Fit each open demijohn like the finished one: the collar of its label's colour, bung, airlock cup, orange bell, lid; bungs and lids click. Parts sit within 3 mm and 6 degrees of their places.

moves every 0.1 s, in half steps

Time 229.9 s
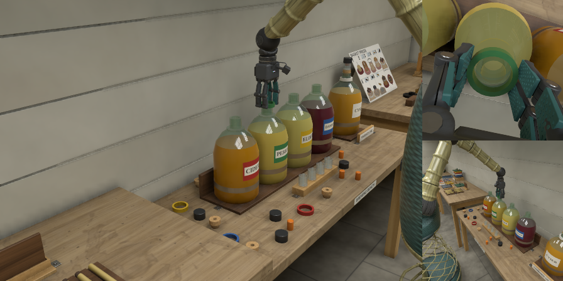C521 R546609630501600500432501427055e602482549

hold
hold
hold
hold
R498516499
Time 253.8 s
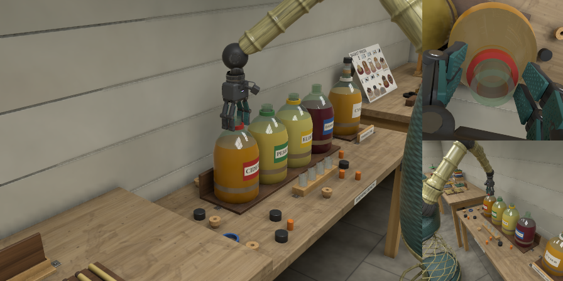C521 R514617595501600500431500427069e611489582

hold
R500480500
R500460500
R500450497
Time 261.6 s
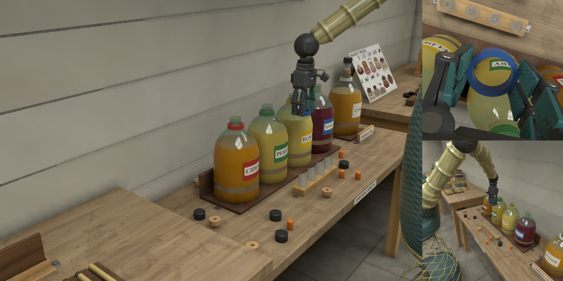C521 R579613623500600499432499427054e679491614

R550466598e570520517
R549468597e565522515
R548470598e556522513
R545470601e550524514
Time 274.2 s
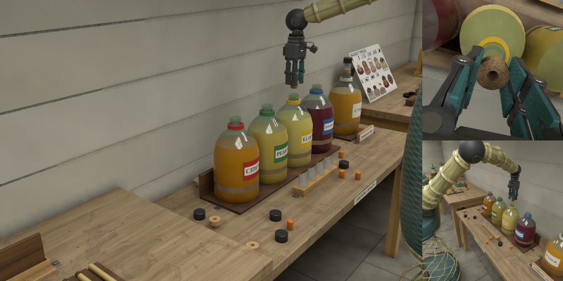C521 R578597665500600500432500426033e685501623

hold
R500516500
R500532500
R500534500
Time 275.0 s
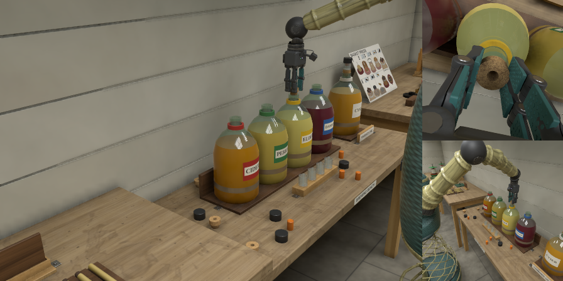C521 R578604665500600500432500427033e683503625

hold
R500506500
Re503508505
hold
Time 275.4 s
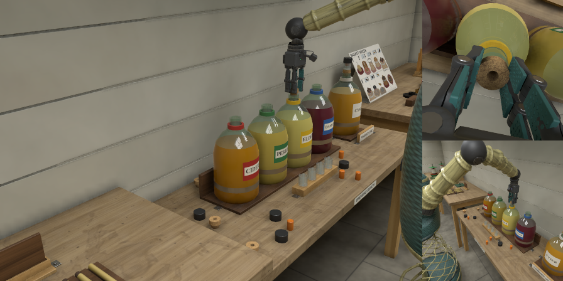C521 R578605665500600500432500427033e683504625

hold
R500500500
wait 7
R500500500500500500515
hold
hold
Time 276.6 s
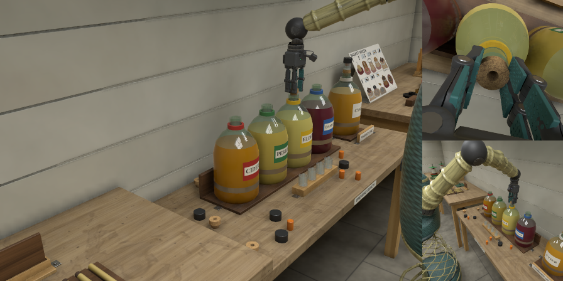C521 R578605665500600499432500426033e683504626

hold
hold
hold
R500498497
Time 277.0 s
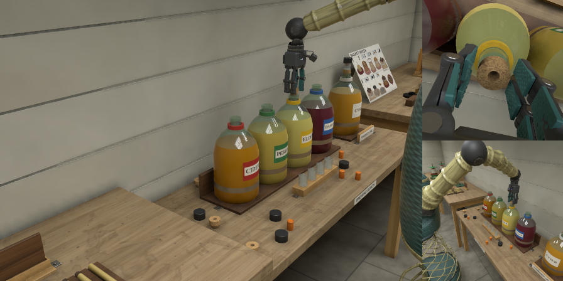C521 R578605665500600500432500427048e683504626

R500492497
R498482499
R498478499
R498480499
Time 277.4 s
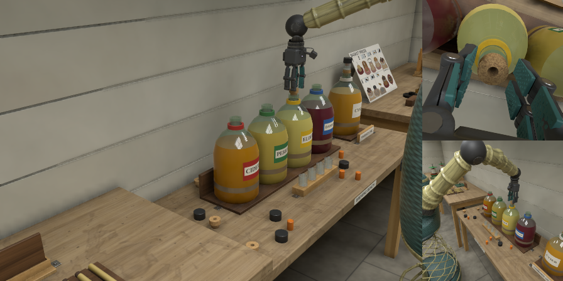C521 R578602665500600500432500426048e684503625

R498488499
hold
R500500500500500500468
hold
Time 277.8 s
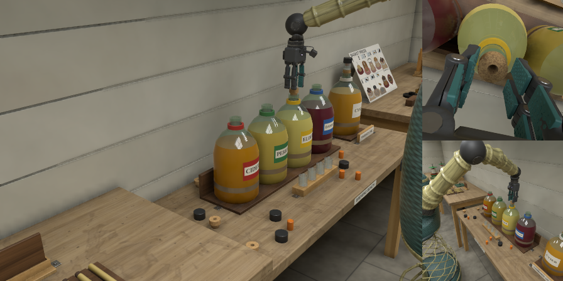C521 R578601665500600500432500426032e684503624

hold
hold
hold
R500502497
R500510497
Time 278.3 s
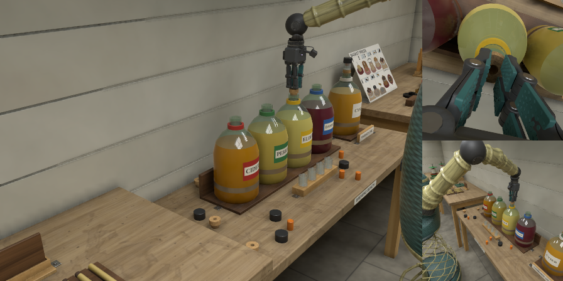C521 R578601665500600500432500426016e684503624

R500516500
R500518500
R499522502
R499528502
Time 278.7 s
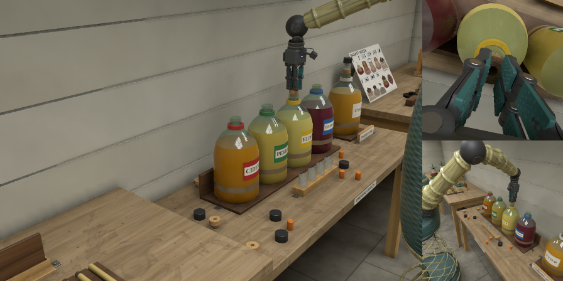C521 R578602665500600500432500426016e683503625

R499534502
R499534502e497514510
R499536502e497514510
Re497512510
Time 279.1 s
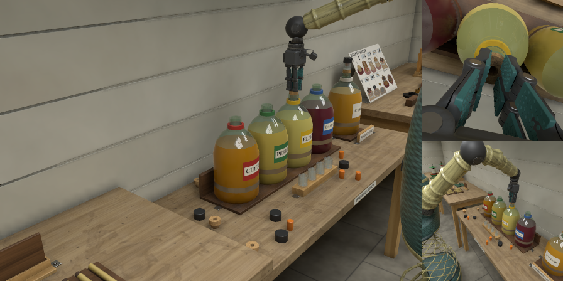C521 R578603665500600500432500426016e683503625

R500538503
hold
hold
R499526502
R500508500
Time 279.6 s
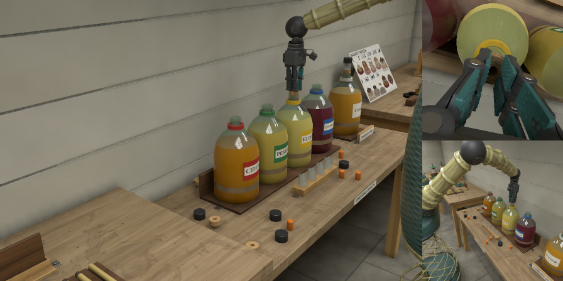C521 R578603665500600500432500426016e683503625

R497488490
R494470475e508484486
R488464445502500501500e506476479
R481478414502500501538e497470475
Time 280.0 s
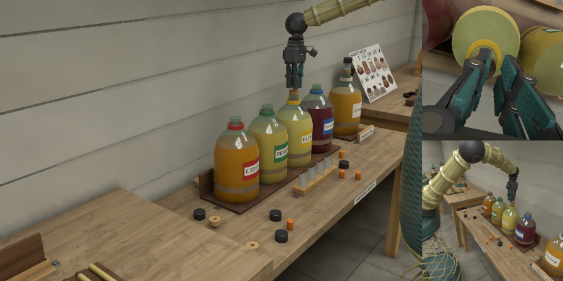C521 R577599659500600500432500426016e684500622

R473498398e485468473
R471510394e475470473
R471520394498500499500e469474475
R470526393e460478476
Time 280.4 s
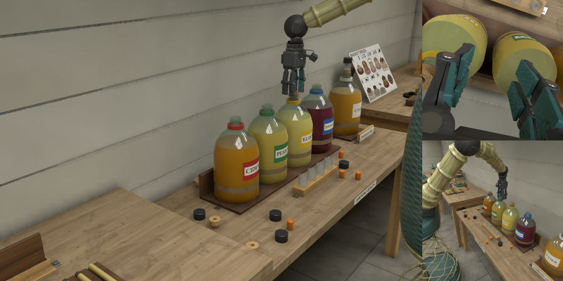C521 R571600637500600501432501427054e679493616

R469530394e454478477
R468532399e452480477
R466534400e444482477
R466538400e439484475
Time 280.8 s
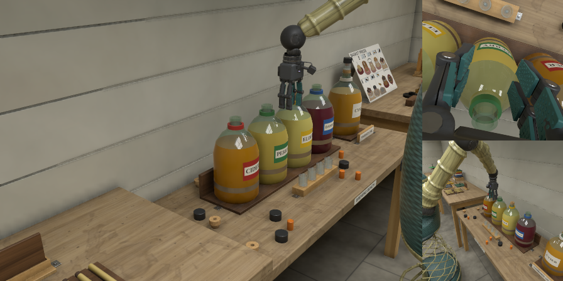C521 R565607615501600501432501427054e668488610

R465540399e433484473
R466542400e429488470
R465542402e426490468
R465544402e420494466
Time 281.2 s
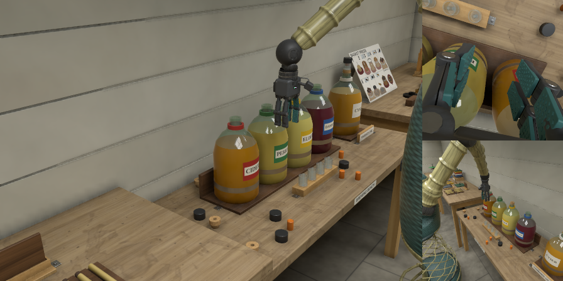C521 R557616593501600501432501427054e652485603

R463546405e416496462
R463548405e412500457
R462550406e411504455
R460550405e409508451
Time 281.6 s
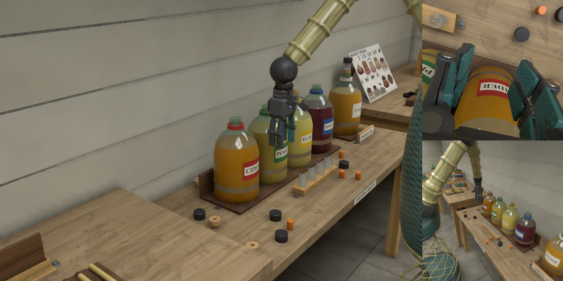C521 R550627573501600501432501427054e633485593

R462552406e408510448
R460552408e409516444
R459552410e410520443
R458554411
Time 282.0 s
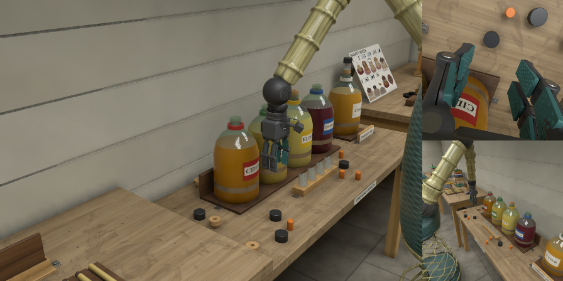C521 R541638553501600501432501427054e612487580

R458556411
R459558412
R457558415e420540437
R457562415e423546440
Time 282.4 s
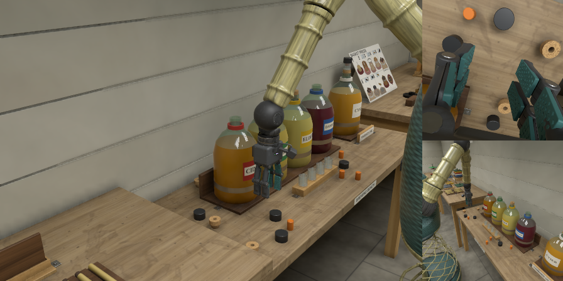C521 R533650534501600501432501427054e594494565

R456562417
R456564417499500502500
R460560425
R465554437e446550458
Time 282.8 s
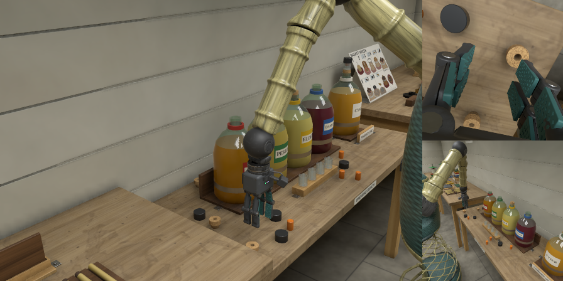C521 R523664516501600501432501427054e578505550

R472544455e459548491
R481532472e471540511
R491518485e485524513
Re495510506
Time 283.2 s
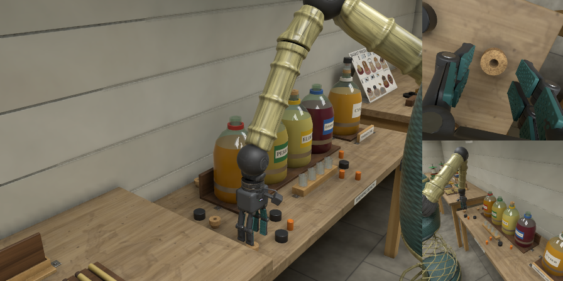C521 R519671509501600500432501427054e571513550

hold
hold
R500502500
R500514500e493514512
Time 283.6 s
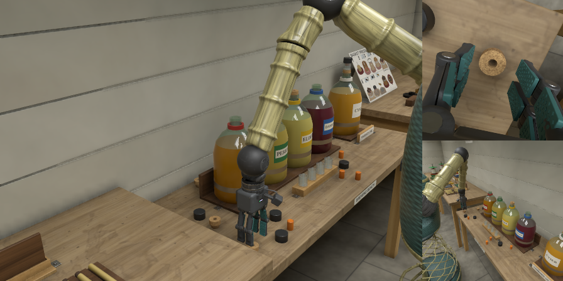C521 R519672509500600500432500427054e571514550

R500526500e486530525
R499532502e485534529
R500530500e485534526
R501524498e489526514
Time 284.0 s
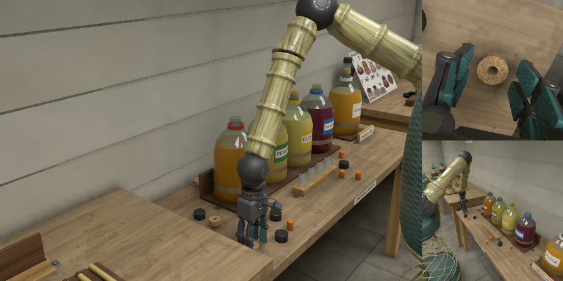C521 R519679509500600500432500427054e568521556

R500520500e492516501
Re495506496
R500502500
hold
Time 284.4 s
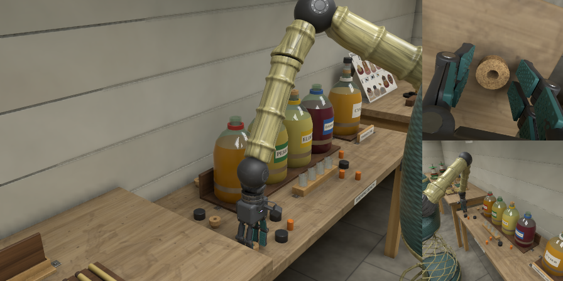C521 R519680509500600500432500427054e567523556

R500500500500500500471
R500500500
hold
hold
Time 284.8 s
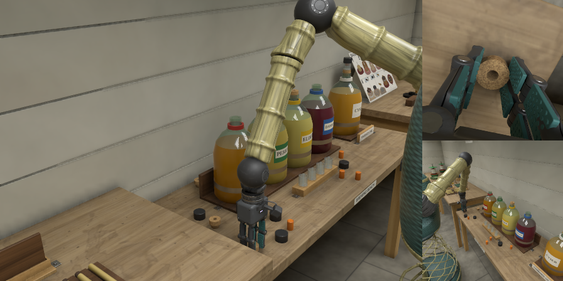C521 R519681509500600500432500427033e567523556

hold
hold
R500484500500500500490
R499466504
R501446518
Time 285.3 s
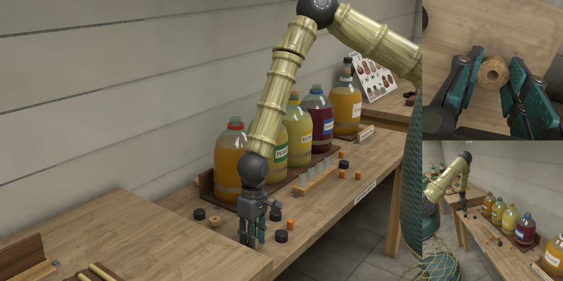C521 R519676510500600500432500427032e569520556

R500434533e540464549
R499422547e549462564
R497414559e557460567
R496410563e561460568
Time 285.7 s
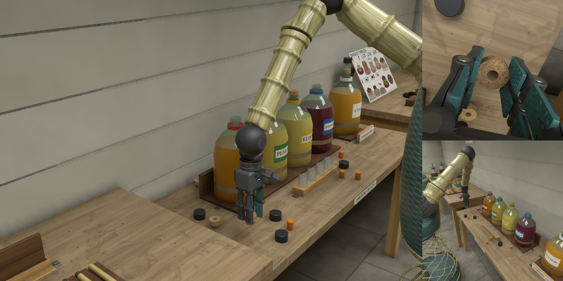C521 R518658521500600500432500427032e579511569

R496414563e562466564
R495416568e562470561
R495418568e562472557
R495418568e562474554
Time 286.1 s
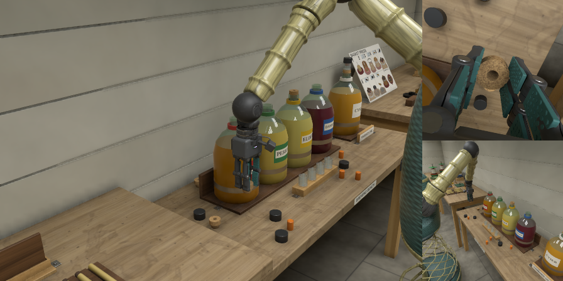C521 R518640535500600500432500427032e593504582

R496420570e560478550
R496420573e560480547
R496422573e558484543
R495424575e556488539
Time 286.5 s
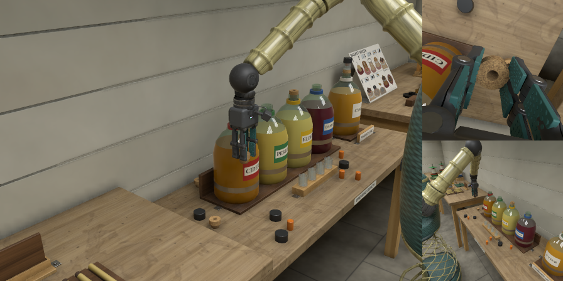C521 R517622551500600500432500427032e607500593

R494424576e553490536
R495428578e550492534
R496428580e547494531
R496432580e543496529
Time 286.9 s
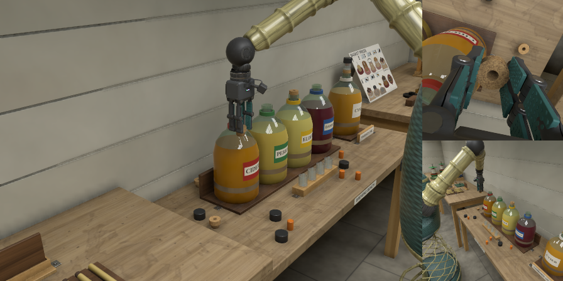C521 R516606569500600500432500427032e618498601

R496434583e539500528
R495442588e535504527
R494450589e529506525
R496470580e518510522
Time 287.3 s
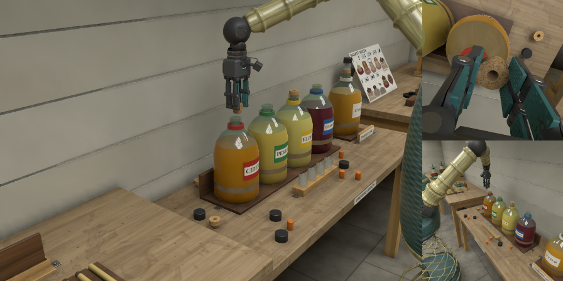C521 R514594588500600499432500427032e626499607

R497490566e511514519
R496510540e502512514
R498520519e497510508
R499514504e498504503
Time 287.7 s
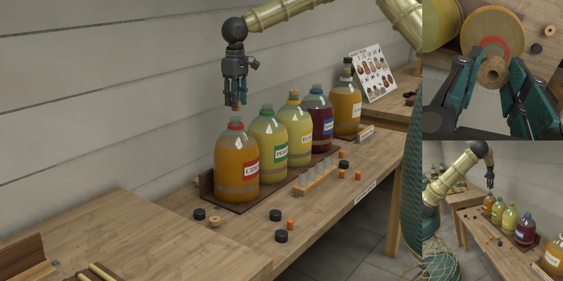C521 R514597596501600500432500427032e627502611

R500504500
hold
hold
R498516499
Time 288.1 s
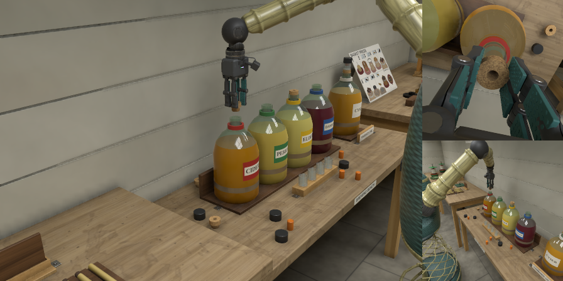C521 R514597596500600500432500427032e627502611

R498532499
R498532499
R500524500
R500518500
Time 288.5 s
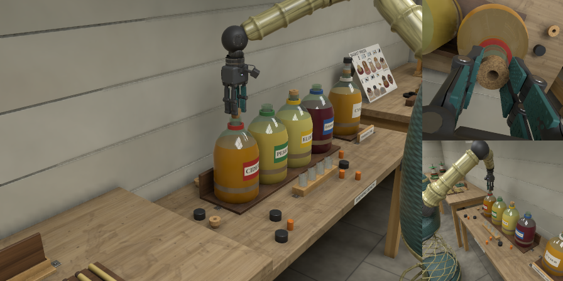C521 R514603596500600500432500427032e625503611

R500516500
hold
R500510500
hold
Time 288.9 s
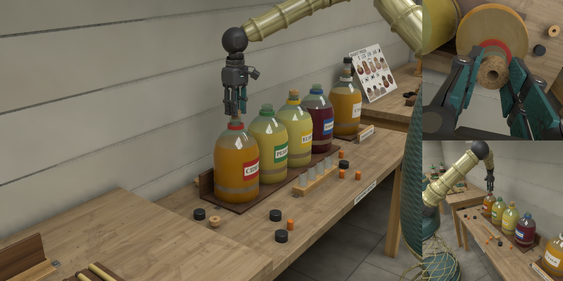C521 R514604595500600500432500427032e625504611

hold
R500504500
R500502500500500500515
Re502504504
hold
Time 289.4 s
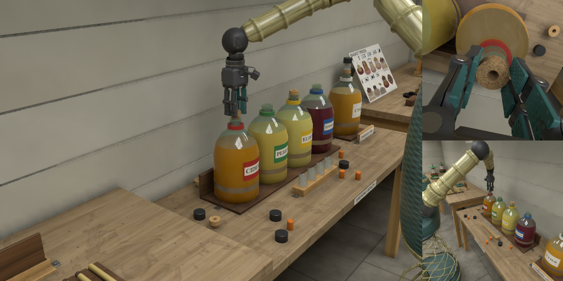C521 R514605596500600500432500427044e625504612

hold
R500494500
R501486498
R501478498
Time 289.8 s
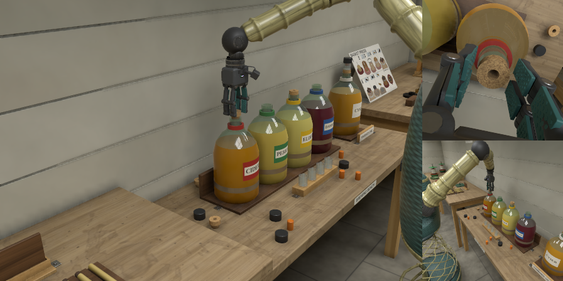C521 R514604596500600500432500427048e626504612

R500480500
R498486499
hold
R500498500
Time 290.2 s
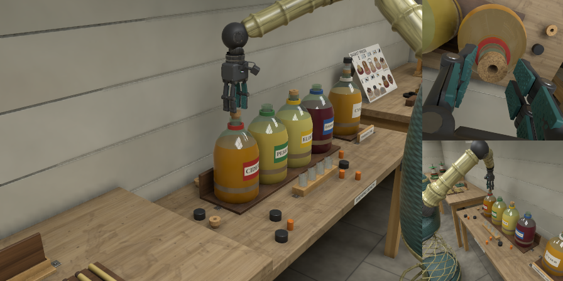C521 R514600595500600500432500427048e626503611

R500500500500500500469
hold
R500500500
hold
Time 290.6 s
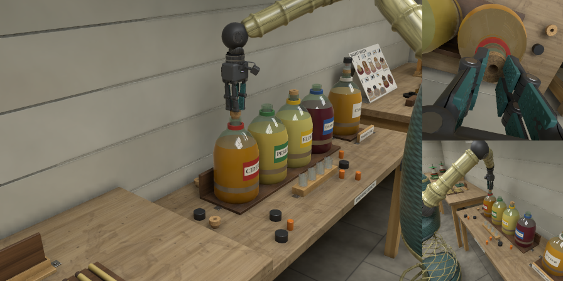C521 R514600596500600500432500427015e626503611

hold
R500506500
R500514500
R498520499e493508505
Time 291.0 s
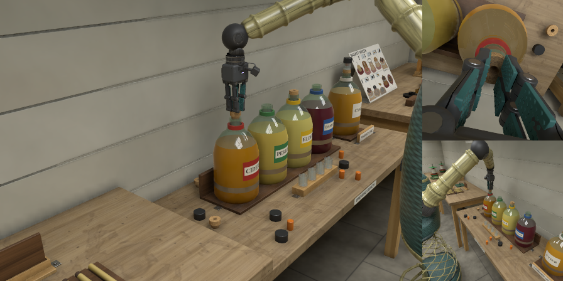C521 R514601596500600500432500427017e626503611

R498522499e492510507
R498526499e492510504
R498532499e491512505
R497538500e488514506
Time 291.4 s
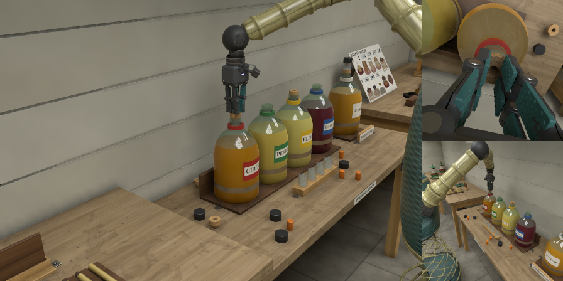C521 R514603596500600500432500427017e625504612

R497544500e488516506
R497538500e491514505
Re491514505
hold
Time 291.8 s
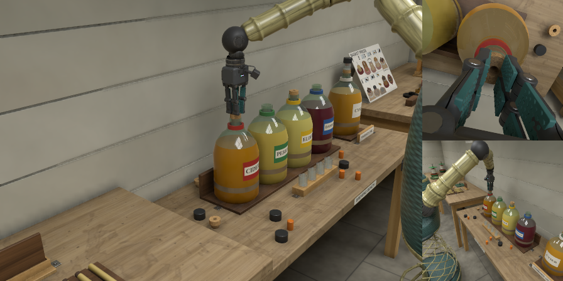C521 R514603596500600500432500427017e625504612

hold
R498520499
R500500497
R500480484500500500500e507490495
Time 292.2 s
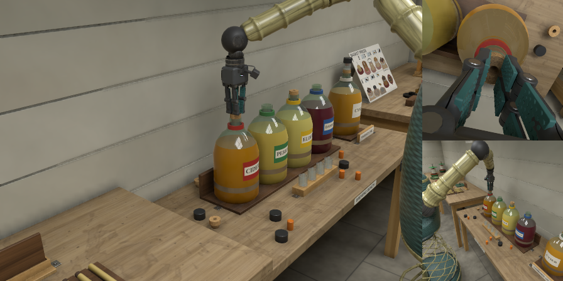C521 R514603595501600500432500427017e625504611

R499460466
R495462435
R489482407500500500538e477476462
R481520401e460490464
